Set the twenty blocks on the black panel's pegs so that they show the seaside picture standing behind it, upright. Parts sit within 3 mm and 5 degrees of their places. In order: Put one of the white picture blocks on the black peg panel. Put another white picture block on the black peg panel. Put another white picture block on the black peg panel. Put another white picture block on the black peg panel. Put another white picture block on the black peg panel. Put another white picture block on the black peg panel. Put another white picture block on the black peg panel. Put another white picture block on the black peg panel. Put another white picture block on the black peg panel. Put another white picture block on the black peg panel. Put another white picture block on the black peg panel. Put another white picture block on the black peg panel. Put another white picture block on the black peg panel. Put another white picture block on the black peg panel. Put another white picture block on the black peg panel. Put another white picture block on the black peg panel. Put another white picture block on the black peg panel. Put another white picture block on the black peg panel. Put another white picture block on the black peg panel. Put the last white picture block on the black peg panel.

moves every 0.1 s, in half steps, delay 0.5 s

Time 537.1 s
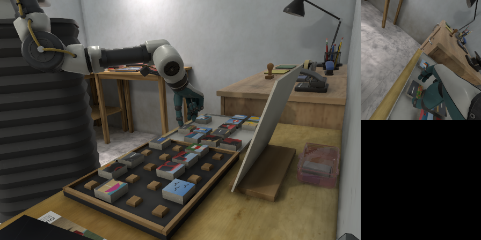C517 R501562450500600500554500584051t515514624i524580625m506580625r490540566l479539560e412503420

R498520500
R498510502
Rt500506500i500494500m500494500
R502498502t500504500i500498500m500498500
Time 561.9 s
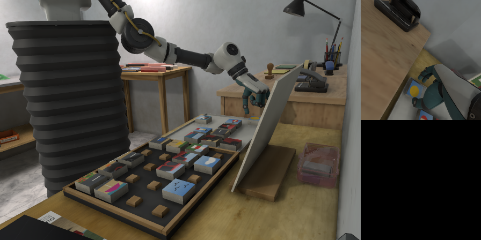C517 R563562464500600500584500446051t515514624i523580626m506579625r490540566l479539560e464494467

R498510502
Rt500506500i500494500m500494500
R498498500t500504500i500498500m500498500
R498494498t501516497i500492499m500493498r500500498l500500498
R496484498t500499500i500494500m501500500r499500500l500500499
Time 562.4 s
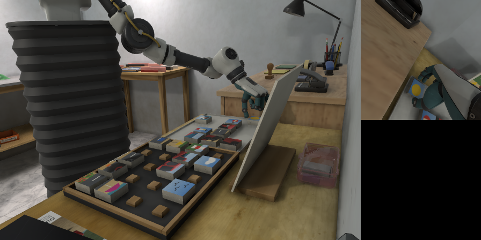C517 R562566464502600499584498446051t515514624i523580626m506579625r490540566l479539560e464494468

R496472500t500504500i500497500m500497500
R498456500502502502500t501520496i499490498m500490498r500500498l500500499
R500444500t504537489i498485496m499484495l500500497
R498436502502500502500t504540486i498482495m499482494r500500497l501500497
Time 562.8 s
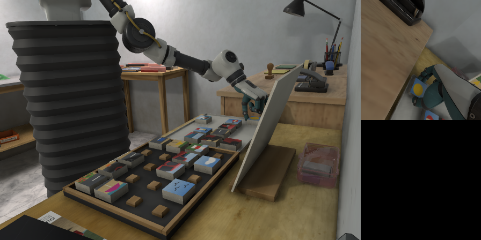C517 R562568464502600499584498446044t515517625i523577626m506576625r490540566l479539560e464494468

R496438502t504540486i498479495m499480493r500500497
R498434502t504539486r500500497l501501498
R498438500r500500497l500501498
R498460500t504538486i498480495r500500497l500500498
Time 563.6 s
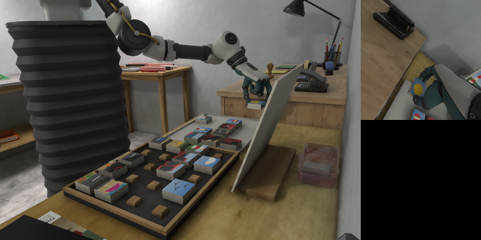C517 R562549464501600500584499446040t515520624i523574625m506574625r490540561l479540555e461495463

Rt503532490i499483496m500484495l500501499 B498498495
Rr499501499 B490494481
Rt503531490i498484496m499484495r499501499 B481488463
Rt503531491r500502499 B474484451
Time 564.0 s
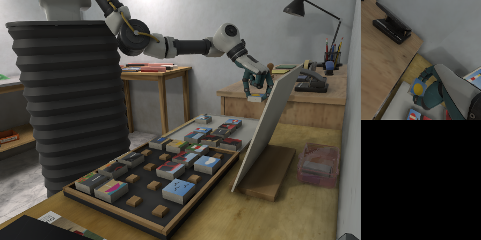C517 R562547464500600500584500446040t515520624i524575625m506574625r490541557l478541552e461495462

Rt503530491 B473483450
B478486459
B489493478
hold
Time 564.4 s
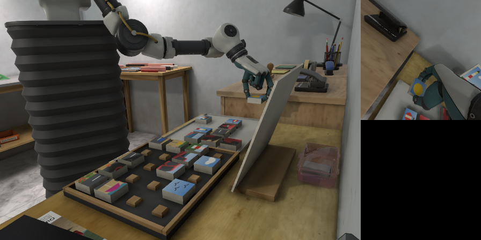C517 R558547452500600499581500442040t515520624i524574625m507575625r490542556l478542551e456495455

hold
hold
hold
Rt503531491
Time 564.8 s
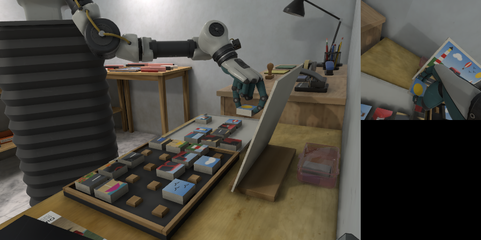C517 R542546422501600501574500433040t515520624i524574625m507575625r490543556l478542551e444495440

hold
hold
hold
hold
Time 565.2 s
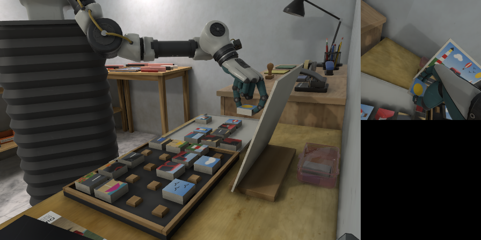C517 R545547425500600500574500433040t515520624i524574625m507575625r490543556l478542551e445495441

hold
R479498475500512500500
R458500447500526500500
R437502418500538500500
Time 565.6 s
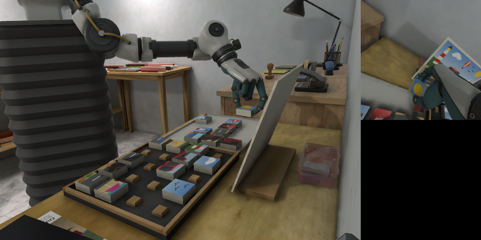C517 R544547424500600500574500433040t515519624i524574625m507574625r490543556l478542551e445495440

R426502405502548500500
R423506397500552500500
R423508397500554500500
R424510395500554500500
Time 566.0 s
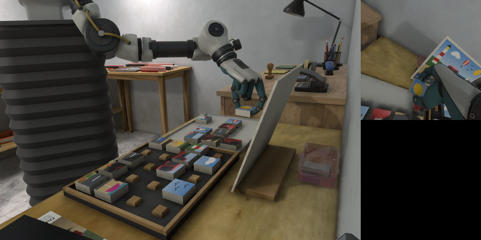C517 R539547418500600500566500425040t515519624i524574625m507574625r490543556l478542551e442496437

R424508395500554502500
R424510395500552502500
R423512397500552502500
R423514397498554500500
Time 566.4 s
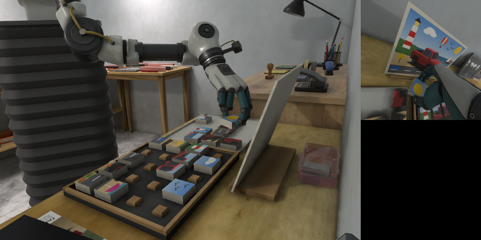C517 R526549400501600500540500408040t515519624i524574625m507574625r490543556l478542551e435496424

R425514399498554500500
R425514397500554502500
R427514399500552502500
R434512408500546500500
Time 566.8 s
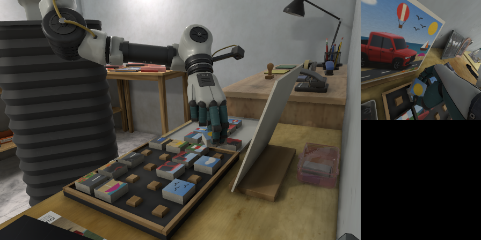C517 R511552379500600501504501400040t515519624i524574625m507574625r490543556l478542551e429491411

R441512421500540500500
R455508440500532500500
R470504462498520500500
R484500482498510502500
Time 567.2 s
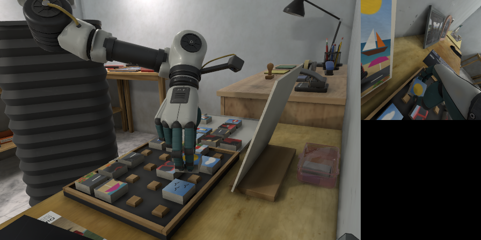C517 R496555358500600500468500405040t515519624i524574625m507574625r490543556l478542551e428485401

hold
hold
R500496504500500500500
hold
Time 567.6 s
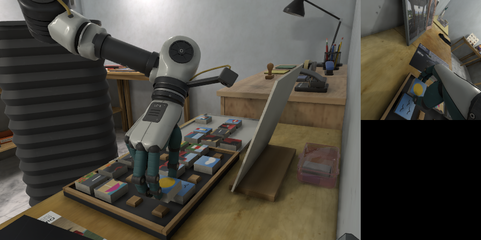C517 R487558345501600500447501415040t515519624i524574625m507574625r490543556l478542551e429481398

hold
R500510500500502500500
R502524500500504500500
R502526504
R500516504t502525494i499488498m499488496
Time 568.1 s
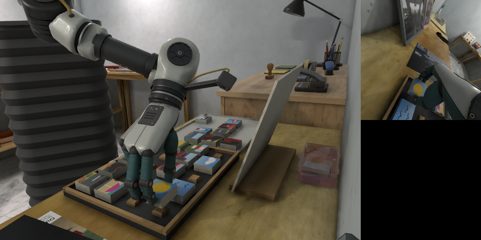C517 R486558344500600500446500416040t515519624i524574625m507574625r490543556l478542551e430481398

R498508504t500508499i500496500m500496499
R498504502t500499500i500501500m500501500
R498498502t500497500i500503500m500503500
R498494502t500496500i500505500m500504500
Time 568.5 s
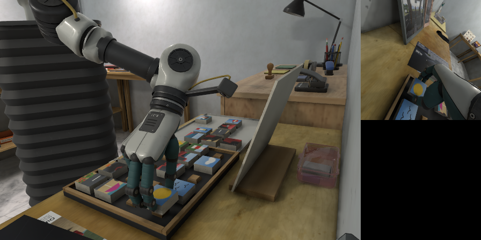C517 R487563344500600501444500417040t515519624i524574625m507574625r490543556l478542551e434483402

R498492502i500503500m500503500
R498490500t500496500
R498484502t500496500i500498500m500499500
R498476502
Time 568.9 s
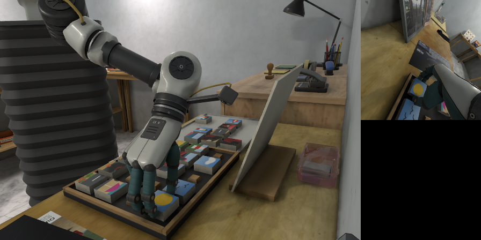C517 R486564344500600500444500417045t515518624i524577626m506577625r490543556l478542551e436484404

R499468506500498500500t500498500r500499501l500499501
R503464512500494500500t500501500r500499502l500500503
R512470534500484500500r500498506l500499503
R522484557500474500500t500502500r500499504l501498506
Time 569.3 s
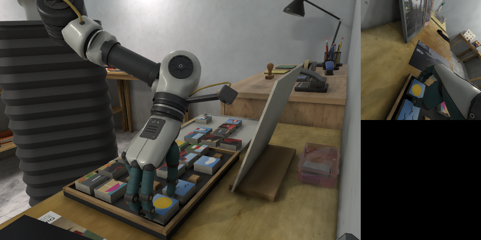C517 R486563343500600500444500417050t515514624i524579626m506579625r490543556l478542551e435483403

R536494589500458500500r500498506
R546498610500446500500i500501500r500499505l500500503
R551498621500440500500t500501500l500500502
R551500621500440500500
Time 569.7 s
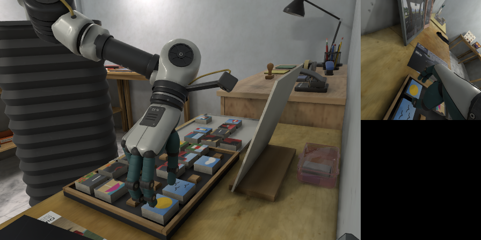C517 R487558346500600500448500414049t515514624i524578626m506578625r490542558l478541553e429481398

R553502621500440498500r500500501
R552504623500440498500l501500501
R553504621500440500500
R553502621500440500500
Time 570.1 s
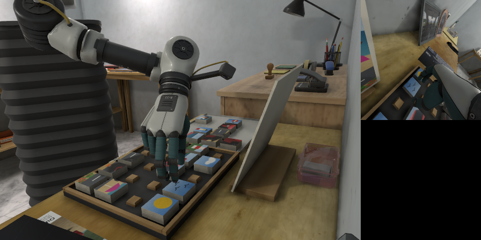C517 R496557365500600500480500402048t515515624i524578626m506578625r490540565l478540558e423487402

R553502619500442498500
R551504621502440498500
R551504621502440500500
R549504616500442500500
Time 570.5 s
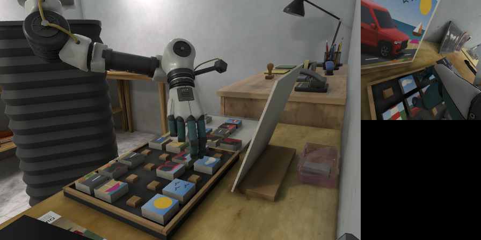C517 R506558389500600500521500402048t515515624i524578626m506578625r490540566l479539559e421496415

R548506610500446500500
R539508595500452498500
R530506570500464498500
R517504544500476500500
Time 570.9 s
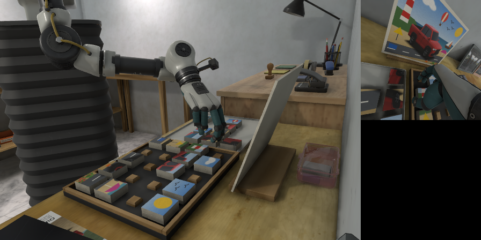C517 R517559413500600500558500419048t515515624i524578626m506578625r490540566l479539560e422501428

R509500523
hold
hold
hold
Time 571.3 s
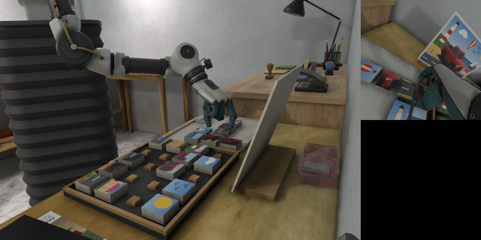C517 R526561433500600500583500444048t515515624i524578626m506578625r490540566l479539560e425503439

hold
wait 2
R498496500
hold
hold
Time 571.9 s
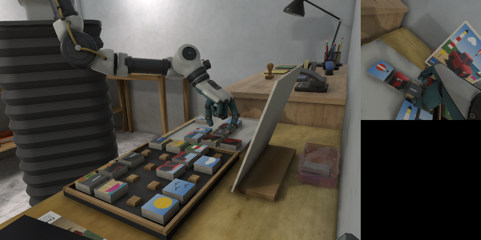C517 R526562435500600500584500446048t515515624i524578626m506578625r490540566l479539560e426503441

hold
R500512502498500496500
R500524502
R500526500
R504514498500500498500
R502510498
R502506500
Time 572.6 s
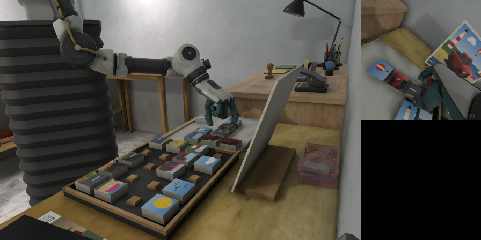C517 R526562434500600500584500446048t515515624i524578626m506578625r490540566l479539560e426503441

R500504502
R500500502t500505500i500494500m500495500
hold
R498494500t500505500i500494500m500495500
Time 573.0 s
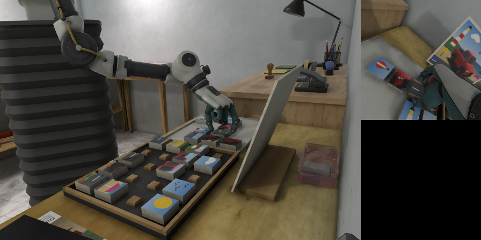C517 R527567434502600500584498446048t515515624i524578626m506578625r490540566l479539560e426503442

R498486500t500507499i499497499m500497499
R498476500t502523495i499490498m500491497r500500498l500500498
R496464500500500502500t503537488i498483495m499484494r500500497
R490458497502500504500t504540486i498480495m499482493l500500497
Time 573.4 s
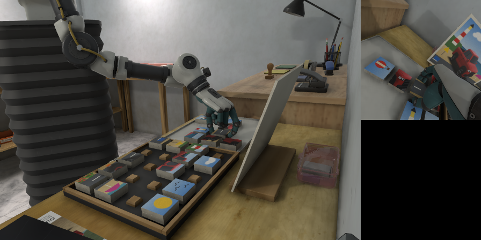C517 R527568434502600500584498446044t515517625i524576626m506576625r490540566l479539560e426503442

R475462487t504540486i498479494m499480493r500500497
R456472479r500500497l501500498
R431480466l501501498
R414482458t504538487i498480495m499482494r500500497l501501498
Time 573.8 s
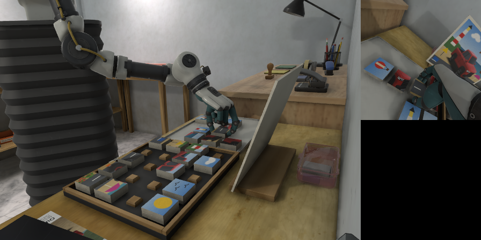C517 R527564434502600500584498446040t515519624i524574625m507574625r490540564l479539558e426503441

R405488453t504536488i498481496l500500498
R401490452t503534489i498482496m500484495r499500497l500500498
R403492453t503533490i498483496l500500498
R405494453t503532490m500485495r500501498
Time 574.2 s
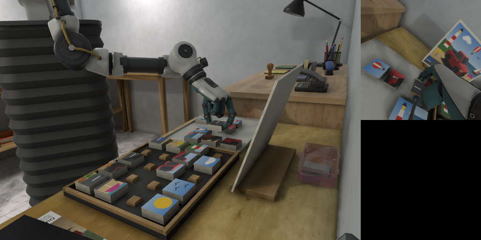C517 R521559431500600500584500446040t515519624i524574625m506574625r491540561l479540556e418503434

R405496451t503530491i499484496l500501499
R407500453m499486496l500501499
R414502458t503529492i499485497r499501499
R424506463l500501499
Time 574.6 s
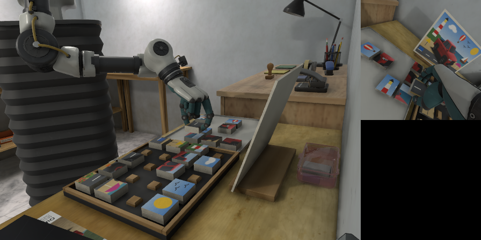C517 R502557421501600500584499446040t515519624i524574626m506574625r490540558l479540553e400499418

R447508474r499502499
R466508484
R485504492
hold
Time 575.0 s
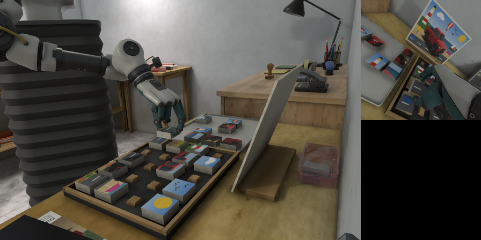C517 R483556411501600500584499446040t515519624i524574625m507574625r491541557l479541552e385486402

R502498502
hold
hold
R502496502
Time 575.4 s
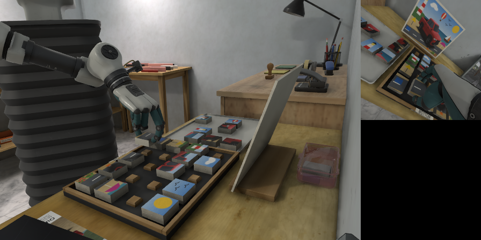C517 R473558406501600500584500446040t515519624i524574626m507574625r490543556l478542551e380479397

R502498502
R502512504
R501526506500500502500
R501528506
R502522504t502523495i498488498m499489497
R502514502t501508499i499496499m500496499
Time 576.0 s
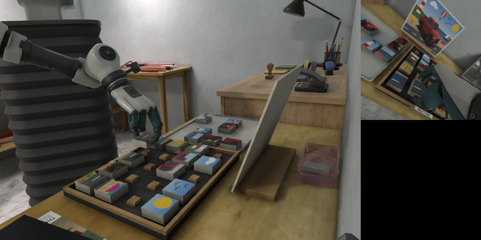C517 R473558406501600500584500446040t515519624i524574626m507574625r490543556l478542551e380479397

R500508500t500499500i500501500m500501500
Rt500497500i501503500m500503500
R500500502t500496500i501505500m500505500
R502488504t500495500i500505500m500506500r500498504l501498502
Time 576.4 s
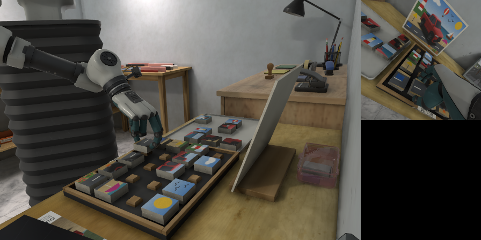C517 R473563406500600500584500446040t515519624i524574626m507574625r490543556l478542551e380484402

R502478504t500497500i499503500m500503500r500499504l501497504
R504470502500498500500t500499500i499500500m499500500r500498507l500499504
R512466503500492500500t500501500m500499500l500499503
R533472512500478500500m500499500r500500504
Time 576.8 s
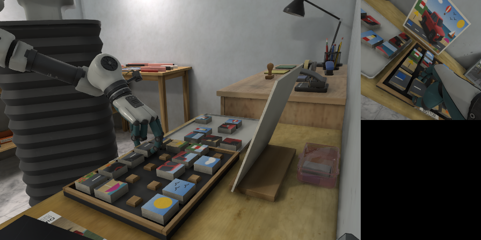C517 R473565406500600500584500446045t515516625i524577626m506577625r490543556l478542551e380484402

R556484519500462500500t500501500r500500502l500500502
R581494529500444500500r500500502l500500502
R597498535500430500500r500500502
R594498537500426498500l501500502
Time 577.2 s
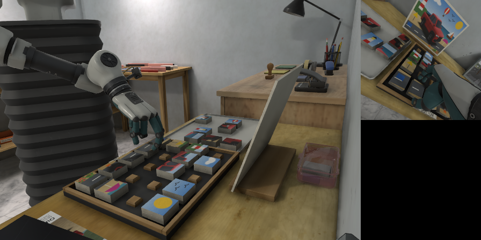C517 R473560406500600500585500448052t515513625i524580626m506580625r490540563l478540555e381481398

R583498534500430498500
R567500530498436500500
R561500529498438500500l500500501
R553502526500440500500
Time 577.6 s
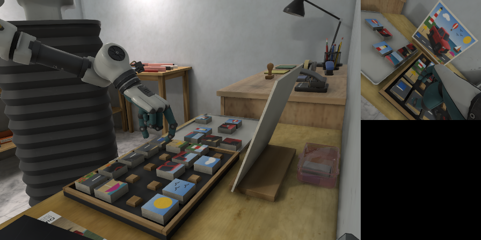C517 R488559411499600500598501480051t515514625i524579626m506580625r490540565l478539558e391483397

R552500524500440500500
R548502522500438500500
R546502519500436500500
R541504515500438500500
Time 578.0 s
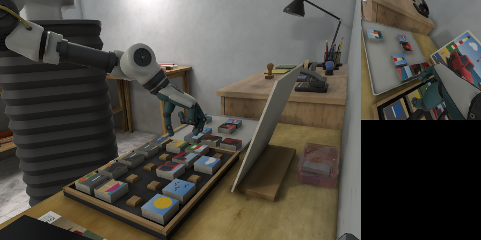C517 R501559416500600500598500521051t515514625i524579626m506580625r490541566l479539559e404486398

R535504514500446498500
R525504511502458498500
R515502508502470500500
R506500503500484500500
